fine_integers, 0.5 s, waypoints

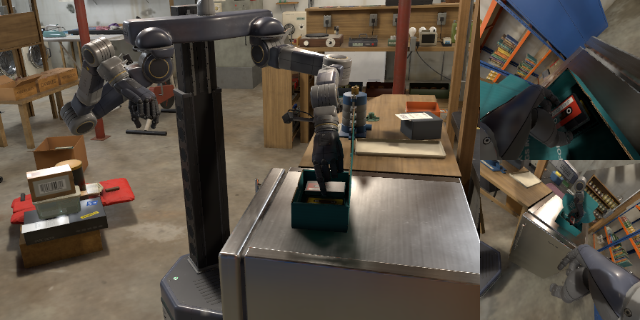R 298 -320 1055, -1 0 -100, 71 71 -1, 19, tips 15 23 125, 15 70 125, 6 44 74, -10 40 66, -21 40 59. L 686 35 923, 9 11 -99, -77 64 0, 40, tips 14 -9 125, 14 -83 126, 6 -45 63, -10 -42 56, -22 -42 51. Base. Camera 1619 -640 1438, -85 39 -36, 44 90 -5
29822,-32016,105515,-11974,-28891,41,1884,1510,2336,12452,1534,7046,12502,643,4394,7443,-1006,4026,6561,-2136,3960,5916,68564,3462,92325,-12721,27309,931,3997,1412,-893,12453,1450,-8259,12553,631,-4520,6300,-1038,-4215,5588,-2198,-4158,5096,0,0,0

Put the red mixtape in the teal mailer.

29813,-32019,105545,-11975,-28896,36,1750,1525,2344,12454,1527,7041,12499,640,4398,7457,-1015,4121,6454,-2103,3964,5919,68564,3462,89325,-12728,27286,931,3928,1414,-737,12453,1453,-8269,12555,632,-4488,6280,-1060,-4238,5574,-2127,-4079,5160,14,-35,1
